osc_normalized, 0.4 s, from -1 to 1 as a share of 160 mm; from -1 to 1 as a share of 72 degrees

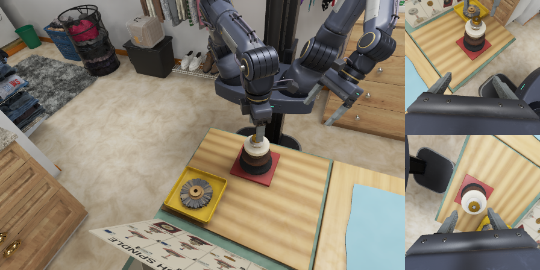R 512 99 199, 0 0 -100, 85 53 0, 70. L 367 253 187, 40 -41 -82, -71 -71 0, 98. Base. Camera 1016 240 752, -56 -38 -74, -44 89 -12

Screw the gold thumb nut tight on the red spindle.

[-0.224, -0.348, 0.147, 0.000, 0.000, 0.000, -0.27, 0.000, 0.000, 0.000, 0.000, 0.000, 0.000, -0.78, 0.000, 0.000, 0.000]
